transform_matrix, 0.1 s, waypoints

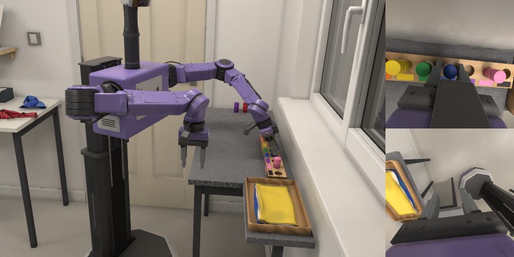R 445 -239 972, 0 0 -100, -94 -33 0, 50. L 610 266 855, 42 12 -90, 28 -96 0, 39. Base. Camera 909 -1235 1515, -40 85 -36, 90 43 2
right matrix: 0.334 -0.943 -0.001 0.445 -0.943 -0.334 0.004 -0.239 -0.004 0.000 -1.000 0.972; gripper: 0.050
left matrix: 0.863 0.276 0.424 0.610 0.249 -0.961 0.120 0.266 0.440 0.002 -0.898 0.855; gripper: 0.039
base: 0.000 0.000 0.000

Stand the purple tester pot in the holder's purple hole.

right matrix: 0.335 -0.942 0.007 0.446 -0.942 -0.335 0.007 -0.239 -0.004 -0.009 -1.000 0.972
left matrix: 0.863 0.276 0.424 0.589 0.249 -0.961 0.120 0.266 0.440 0.002 -0.898 0.891
base: 0.000 0.000 0.001
